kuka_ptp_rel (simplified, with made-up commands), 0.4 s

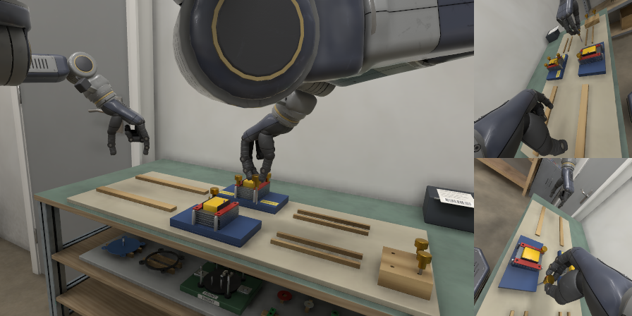R joints 48 100 -100 105 110 -44 -22, 435 -80 143, -1 -2 -100, 32 95 -3, 10, tips 15 32 124, 24 59 126, 5 57 125, -10 43 56, -22 42 51. L joints 84 84 -88 102 106 -62 -37, 435 299 144, 0 -1 -100, -64 77 0, 46, tips 15 -5 125, 15 -88 126, 7 -43 74, -10 -40 66, -22 -39 60. Torso joints 565. Base. Camera -157 -336 329, 86 45 -23, 47 -88 4

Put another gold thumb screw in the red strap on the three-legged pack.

R: PTP_REL {A1 -8.00, A2 2.51, A3 -1.36, A4 2.83, A5 -16.52, A6 3.87, A7 29.24}
R: GRIP(0.0)
R: SET_thumb({thumb_x -1.0, thumb_y 0.4, thumb_z -0.1})
R: SET_index({index_x 0.5, index_y -0.9, index_z -0.9})
L: PTP_REL {A1 0.03, A2 -0.02, A3 -0.03, A4 0.08, A5 -0.05, A6 0.04, A7 0.03}
L: GRIP(45.3)
